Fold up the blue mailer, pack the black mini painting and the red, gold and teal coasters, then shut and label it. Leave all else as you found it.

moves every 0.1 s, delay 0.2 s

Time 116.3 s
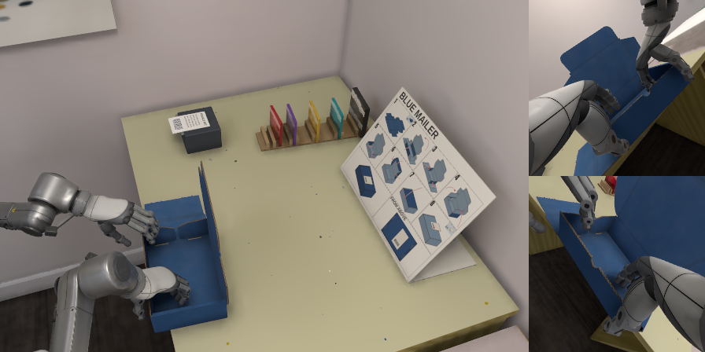C545 R440760409492599494578510562074t511505634i525596635m506596635r489597631e413716308 L424754447544590495411544511061t512488634i525411635m506411635r489410631e296740467

L488508497
L487503497
L487500497
L489499497
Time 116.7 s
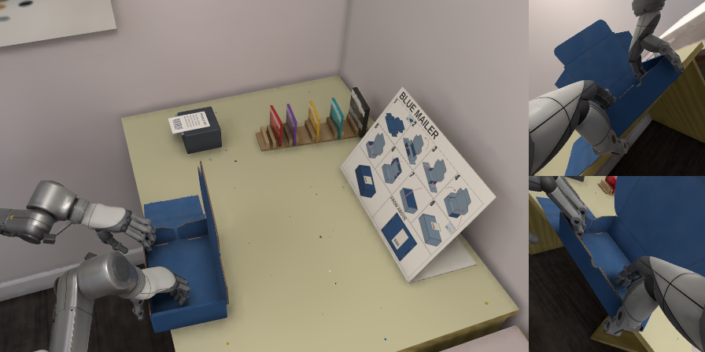C545 R440760409492599494578510562074t511505634i525596635m506596635r489597631e413716308 L420758446544590495411544510062t512488634i525410635m506411635r489410631e291739464

L494495498
L498491499500500499500
L501484501500500497500
L502478501499500496500
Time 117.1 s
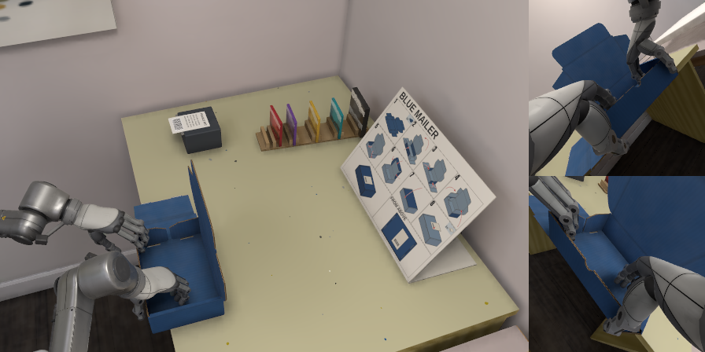C545 R440760409492599494578510562074t511505634i525596635m506596635r489597631e413716308 L417756445544590495411544510061t512488634i525410635m506411635r489410631e289739464

L501479500499500496500
L500484500500500496500
L499490500
hold
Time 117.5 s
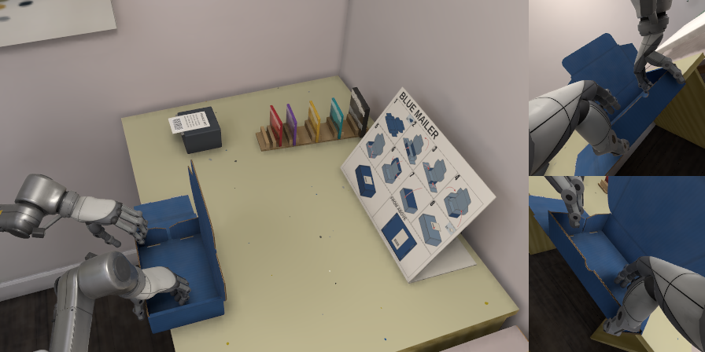C545 R440760409492599494578510562074t511505634i525596635m506596635r489597631e413716308 L418748446549587494414549510061t512488634i525410635m506411635r489410631e289739465

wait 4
L499499499
hold
hold
hold
R499502501500499500500t500498500i500503500m500503500r500502500 L494498506
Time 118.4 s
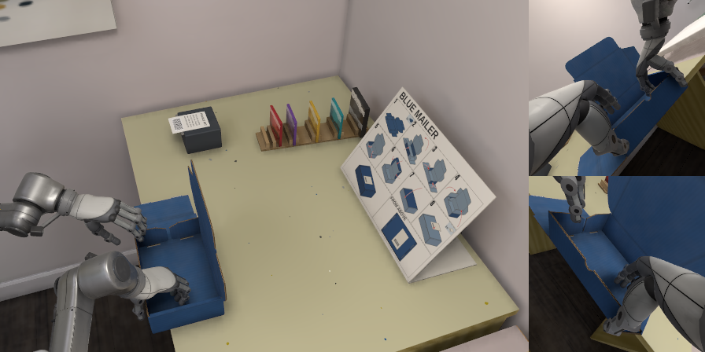C545 R440760409492599494578510562074t511505634i525596635m506596635r489597631e413716308 L418747445550587495414550510061t512488634i525410635m506411635r489410631e289739464

R498505501 L489498514500500499500
R498508501500498500500i500502500 L485500527500499497500
R498510500 L484504538499499496500
R498510499 L486507547499498493500
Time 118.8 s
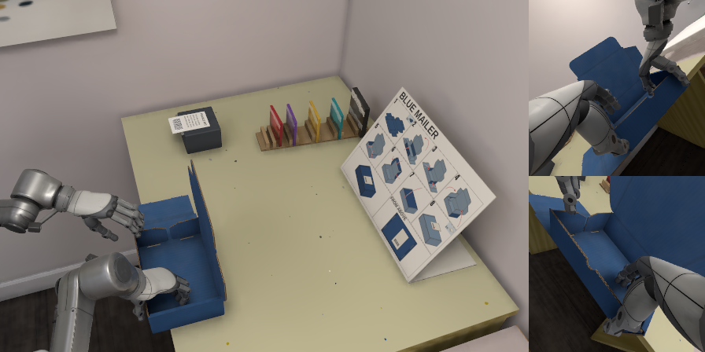C545 R440762409492599494577510563079t511504634i525599635m506599635r489599631e412717308 L415747451551586495415551510061t512488634i525410635m506411635r489410631e284737469

R498511498 L491510551499497492500
R498511498m501501501 L494511547500496492500
L496509539500497493500
L498506523500498496500
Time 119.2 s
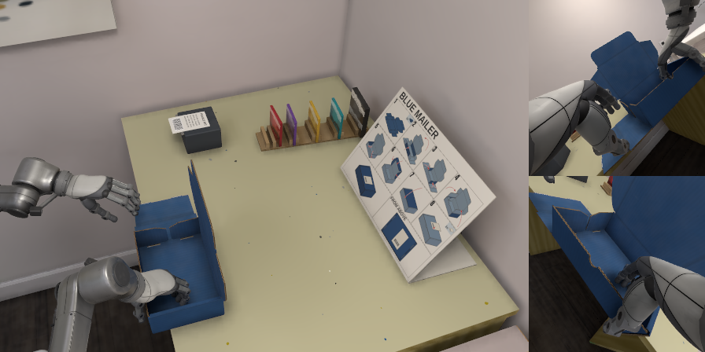C545 R440763409494600495577507564078t511504634i524598635m506598634r489599631e411717308 L411750469559581495420559507061t512488634i525410635m506411635r489410631e276732476

hold
Ri501502501m501503502
Rm502503502
Ri501503501
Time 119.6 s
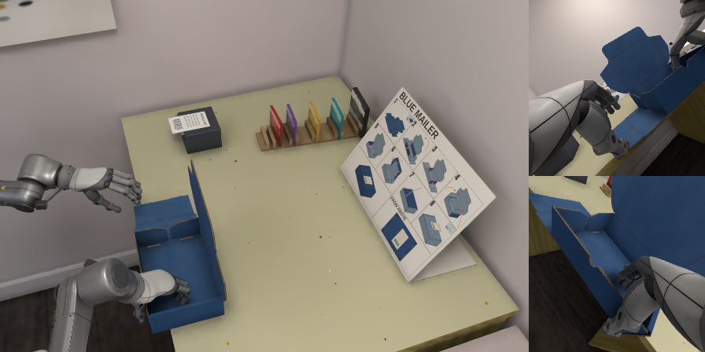C545 R440763409495600496577506564077t511504634i525597635m506597635r489599631e410718307 L411752477563578496422563505061t512488634i525410635m506411635r489410631e273729479

Ri501503500m502504502
hold
Rm501504501 L501500500
Ri500504499
Rm501505501
hold
